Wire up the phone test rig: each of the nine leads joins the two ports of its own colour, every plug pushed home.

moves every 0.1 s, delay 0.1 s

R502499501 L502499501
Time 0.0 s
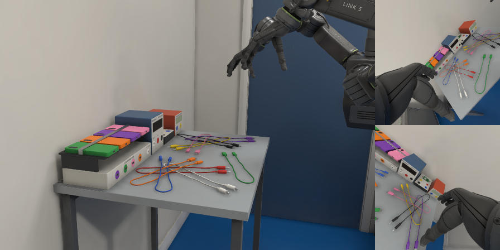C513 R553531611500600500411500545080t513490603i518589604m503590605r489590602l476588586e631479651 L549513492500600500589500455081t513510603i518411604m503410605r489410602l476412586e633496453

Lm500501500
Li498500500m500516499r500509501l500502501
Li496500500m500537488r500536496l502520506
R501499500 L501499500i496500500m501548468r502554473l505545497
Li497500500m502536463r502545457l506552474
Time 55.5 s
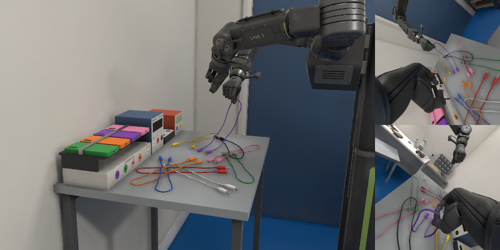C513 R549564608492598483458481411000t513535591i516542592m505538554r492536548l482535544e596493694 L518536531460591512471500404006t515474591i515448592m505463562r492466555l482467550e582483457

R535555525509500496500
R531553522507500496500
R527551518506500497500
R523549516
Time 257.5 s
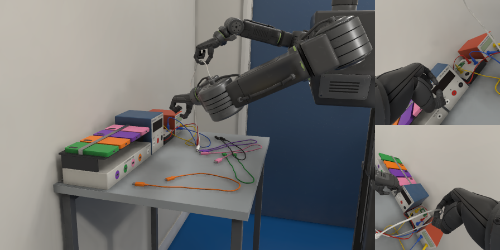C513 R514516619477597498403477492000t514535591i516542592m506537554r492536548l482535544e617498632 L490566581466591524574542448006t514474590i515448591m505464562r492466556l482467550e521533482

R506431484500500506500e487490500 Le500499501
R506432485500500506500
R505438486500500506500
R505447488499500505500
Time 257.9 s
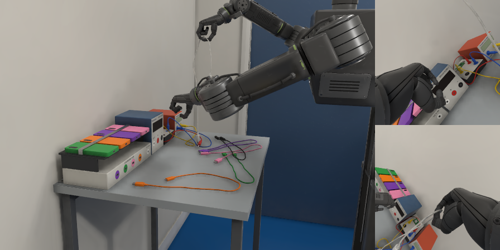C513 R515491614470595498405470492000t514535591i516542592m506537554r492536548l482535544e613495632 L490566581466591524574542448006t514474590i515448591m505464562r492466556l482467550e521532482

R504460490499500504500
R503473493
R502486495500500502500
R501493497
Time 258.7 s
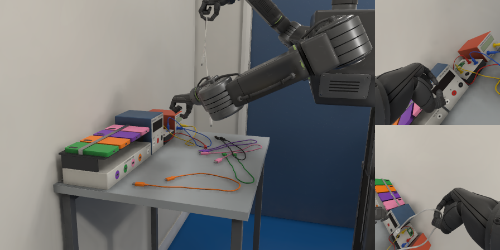C513 R516480612466594497406466492000t514535591i516542592m506537554r492536548l482535544e609493632 L490566581466591524574542448006t514474590i515448591m505464562r492466556l482467550e521532482

hold
hold
hold
hold
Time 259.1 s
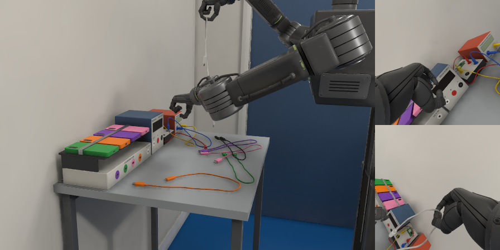C513 R516480612466594497406466492000t514535591i516542592m506537554r492536548l482535544e609493632 L490566581466591524574542448006t514474590i515448591m505464562r492466556l482467550e521532482

hold
hold
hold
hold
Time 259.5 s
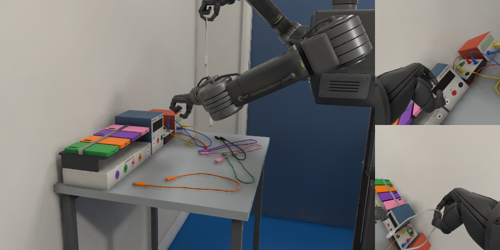C513 R516480612466594497406466492000t514535591i516542592m506537554r492536548l482535544e609493632 L490566581466591524574542448006t514474590i515448591m505464562r492466556l482467550e521532482

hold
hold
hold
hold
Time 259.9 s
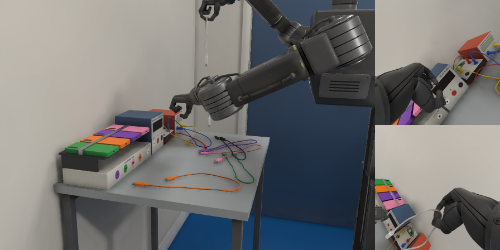C513 R516480612466594497406466492000t514535591i516542592m506537554r492536548l482535544e609493632 L490566581466591524574542448006t514474590i515448591m505464562r492466556l482467550e521532482

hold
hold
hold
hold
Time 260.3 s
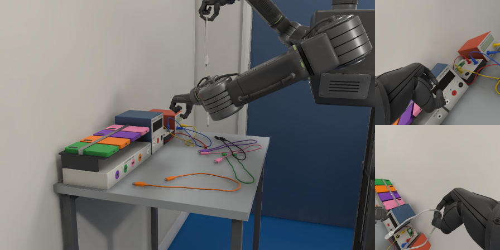C513 R516480612466594497406466492000t514535591i516542592m506537554r492536548l482535544e609493632 L490566581466591524574542448006t514474590i515448591m505464562r492466556l482467550e521532482

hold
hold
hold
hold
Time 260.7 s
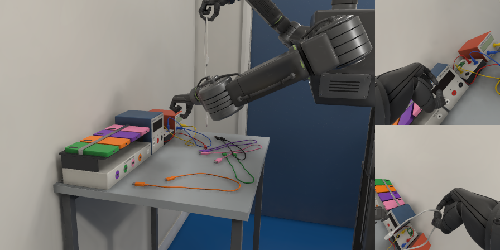C513 R516480612466594497406466492000t514535591i516542592m506537554r492536548l482535544e609493632 L490566581466591524574542448006t514474590i515448591m505464562r492466556l482467550e521532482

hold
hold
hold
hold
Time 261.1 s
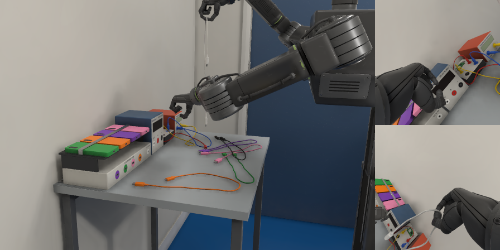C513 R516480612466594497406466492000t514535591i516542592m506537554r492536548l482535544e609493632 L490566581466591524574542448006t514474590i515448591m505464562r492466556l482467550e521532482

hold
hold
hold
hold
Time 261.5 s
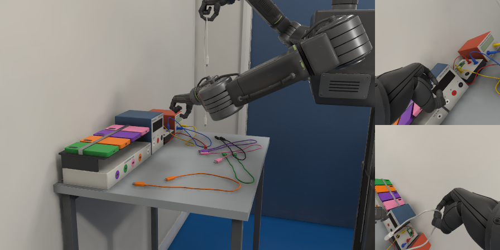C513 R516480612466594497406466492000t514535591i516542592m506537554r492536548l482535544e609493632 L490566581466591524574542448006t514474590i515448591m505464562r492466556l482467550e521532482

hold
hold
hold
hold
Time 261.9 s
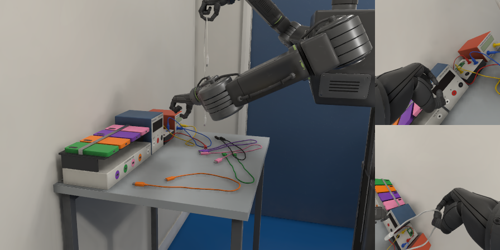C513 R516480612466594497406466492000t514535591i516542592m506537554r492536548l482535544e609493632 L490566581466591524574542448006t514474590i515448591m505464562r492466556l482467550e521532482

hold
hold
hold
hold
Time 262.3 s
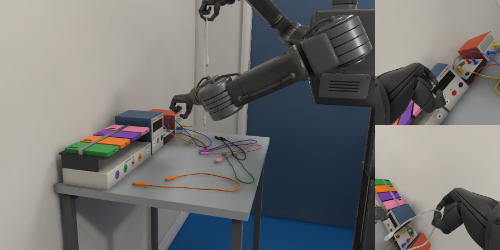C513 R516480612466594497406466492000t514535591i516542592m506537554r492536548l482535544e609493632 L490566581466591524574542448006t514474590i515448591m505464562r492466556l482467550e521532482

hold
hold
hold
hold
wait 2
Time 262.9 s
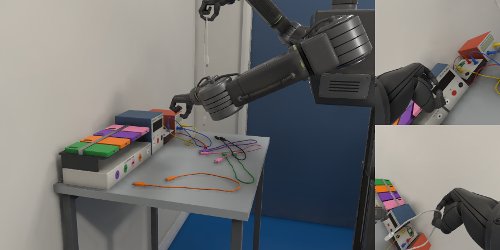C513 R516480612466594497406466492000t514535591i516542592m506537554r492536548l482535544e609493632 L490566581466591524574542448006t514474590i515448591m505464562r492466556l482467550e521532482

L499498491
L496497482
L490494465
L485492449
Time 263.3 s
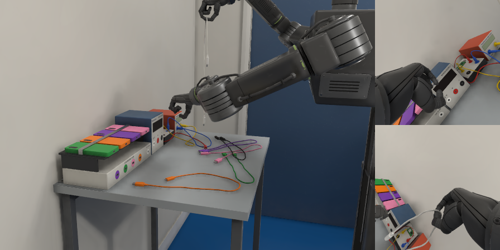C513 R516480612466594497406466492000t514535591i516542592m506537554r492536548l482535544e609493632 L489565577466591524574542448006t514474590i515448591m505464562r492466556l482467550e519533477

L480490435e483496438
L478489427e485492430
R499499497e498499500 L477488424e490489427
R497500495e496498500 L477488422e496486426
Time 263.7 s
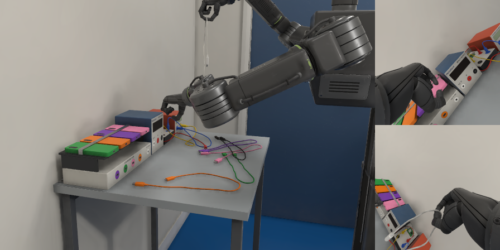C513 R515480611466594497406466492000t514535591i516542592m506537554r492536548l482535544e608493632 L482562554465590525574543448006t514474590i515448591m505464562r492466556l482467550e514531454

R492501491e491498499 L477488422e502483426
R487502486 L477488422e507480427
R480502480 L476488422e513479429
R474503476 L477488423e517477434
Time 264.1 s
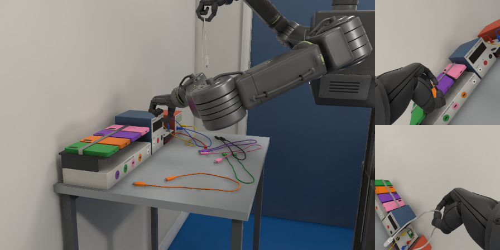C513 R510481607466594497406466492000t514535591i516542592m506537554r492536548l482535544e604492631 L473558526465591525574542448006t514474590i515448591m505464562r492466556l482467550e516525430

R468504470 L479489430e519477442
R464505467 L483490440e519479453
R460506464e458494488 L488493456e515484467
R459507463e459491486 L492495470
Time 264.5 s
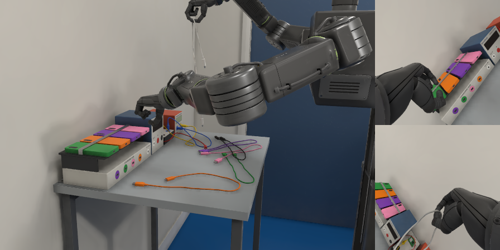C513 R498483596466594497406466492000t514535591i516542592m506537554r492536548l482535544e591492628 L467555507466591525574542448006t514474590i515448591m505464562r492466556l482467550e522518412

R459507462e460490484 L496497484
R460508463e460493482
R465511466e463498482
R473515469
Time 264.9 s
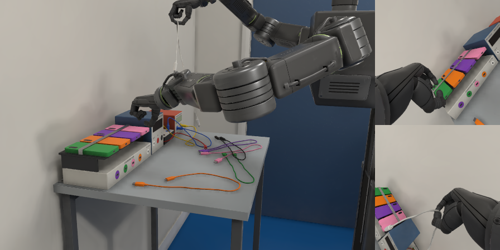C513 R484486584466594497406466492000t514535591i516542592m506537554r492536548l482535544e578489623 L466554504466591525574542448006t514474590i515448591m505464562r492466556l482467550e523517409

R484520475
R494525479500499500500
R504531480500497499500
R511536478500496498500
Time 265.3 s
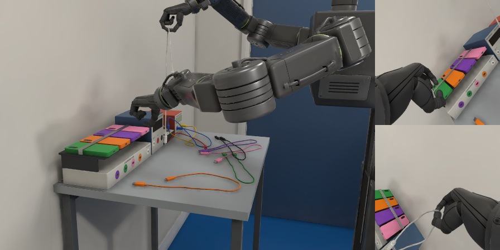C513 R482495577467594497406467491000t514535591i516542592m506537554r492536548l482535544e574492621 L466554504466591525574542448006t514474590i515448591m505464562r492466556l482467550e523517409

R516539473499493497500
R518540468499491496500
R520543464499488495500
R521546462499487493500
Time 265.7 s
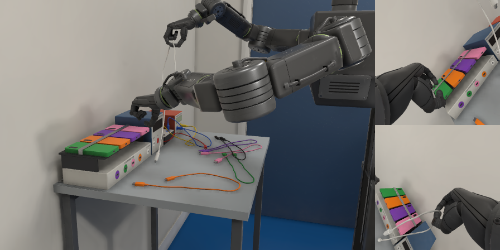C513 R487509566472596493406471481000t514535591i516542592m506537554r492536548l482535544e575498622 L466554504466591525574542448006t514474590i515448591m505464562r492466556l482467550e523517409

R523549463499486493500
R524552466499486493500
R526553469499485493500
R527554471499485492500
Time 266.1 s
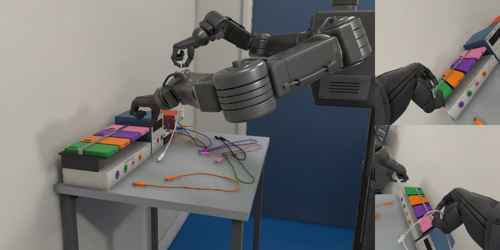C513 R495527554481598488409478466000t514535591i516542592m506537554r492536548l482535544e575505621 L466554504466591525574542448006t514474590i515448591m505464562r492466556l482467550e523517410

R529553473499485492500
R530552476498486493500
R531551478498486493500
R533550480499486493500
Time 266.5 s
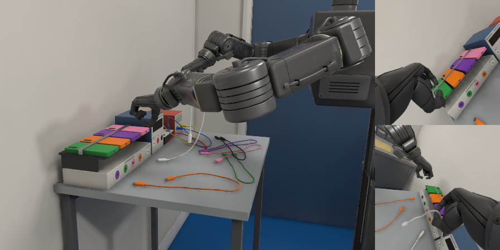C513 R504542547490598485413484453000t514535591i516542592m506537554r492536548l482535544e577513621 L466554504466591525574542448006t514474590i515448591m505464562r492466556l482467550e523517410

R536547480499487493500
R539543480499487494500
R543539479499488494500
R546536478499488494500e509513500
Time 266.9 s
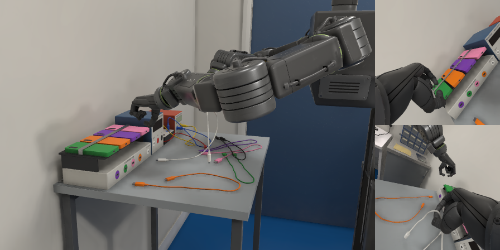C513 R517558540500599483420490440000t514535591i516542592m506537554r492536548l482535544e581520621 L466554504466591525574542448006t514474590i515448591m505464562r492466556l482467550e523517410

R546536478499489494500
R544537478499490495500
R541541478500491495500
R537544478500492496500
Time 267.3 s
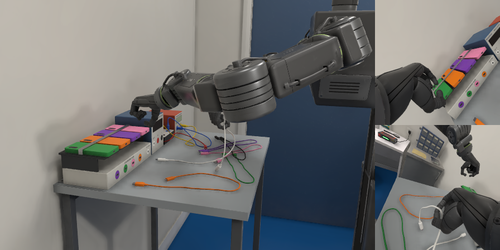C513 R532571533508598483427494431000t514535591i516542592m506537554r492536548l482535544e584526620 L466554504466591525574542448006t514474590i515448591m505464562r492466556l482467550e523517410

R533547479500494497500
R530548480500495498500
R526547481499496498500
R521544482
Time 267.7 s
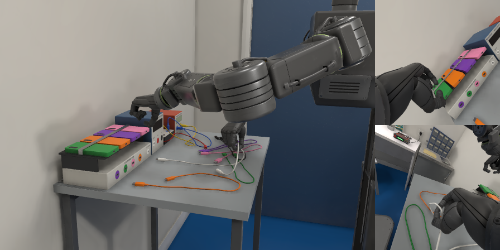C513 R543589525513598483432496426000t514535591i516542592m506537554r492536548l482535544e586535616 L466554504466591525574542448006t514474590i515448591m505464562r492466556l482467550e523517410

R517540485
R513534487
R509525491
R506517494
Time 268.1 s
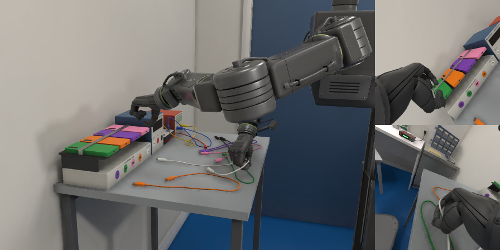C513 R546599521513598483433496426000t514535591i516542592m506537554r492536548l482535544e588543612 L466554504466591525574542448006t514474590i515448591m505464562r492466556l482467550e523517410

R504509497
R502504498
hold
hold
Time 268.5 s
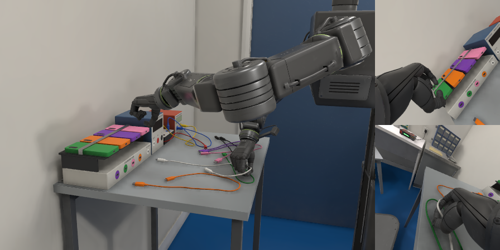C513 R547601520513598483433496426000t514535591i516542592m506537554r492536548l482535544e589544611 L466554504466591525574542448006t514474590i515448591m505464562r492466556l482467550e523517410

hold
hold
hold
R501499501
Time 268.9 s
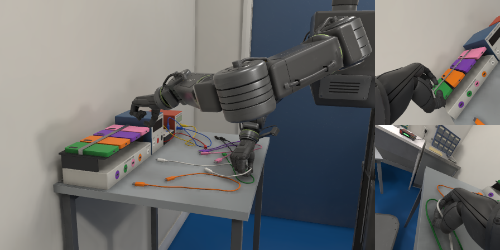C513 R547601520513598483433496426000t514535591i516542592m506537554r492536548l482535544e589544611 L466554504466591525574542448006t514474590i515448591m505464562r492466556l482467550e523517410

R501500502 L501500501
hold
hold
hold
R501499500
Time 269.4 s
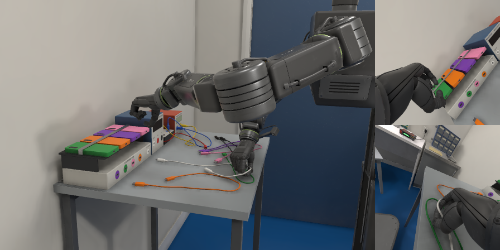C513 R547602520513598483433496426000t514535591i516542592m506537554r492536548l482535544e589544611 L466555504466591525574542448006t514474590i515448591m505464562r492466556l482467550e523517410

hold
hold
Rt501498503i500502502m500500502r500500501l500500501
Rt499481509i497520509m500500504l501499503
Rt499468509i497533509m499499507r500498505l501498505
